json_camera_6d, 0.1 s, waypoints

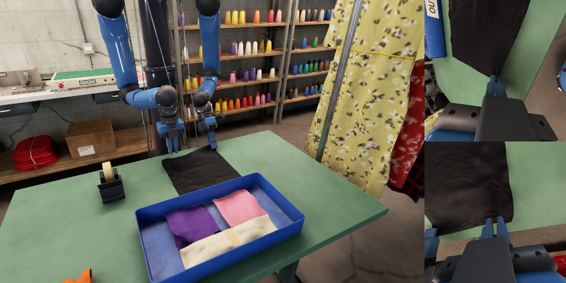R -157 33 939, 1 88 48, -91 21 -36, 12. L 7 21 1044, 27 96 -10, -32 19 93, 2. Base. Camera 548, -1 -87 -49
{"right": {"position": [-0.157, 0.033, 0.939], "rotation": [0.415, 0.435, -0.799, -0.910, 0.212, -0.357], "gripper": 0.012}, "left": {"position": [0.007, 0.021, 1.044], "rotation": [-0.908, 0.213, -0.360, -0.323, 0.190, 0.927], "gripper": 0.002}, "base": [0.000, 0.000, 0.000]}

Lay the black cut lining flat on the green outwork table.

{"right": {"position": [-0.158, 0.034, 0.940], "rotation": [0.415, 0.438, -0.797, -0.909, 0.220, -0.353], "gripper": 0.012}, "left": {"position": [0.007, 0.021, 1.044], "rotation": [-0.909, 0.209, -0.361, -0.325, 0.184, 0.927], "gripper": 0.003}, "base": [0.000, 0.000, 0.000]}
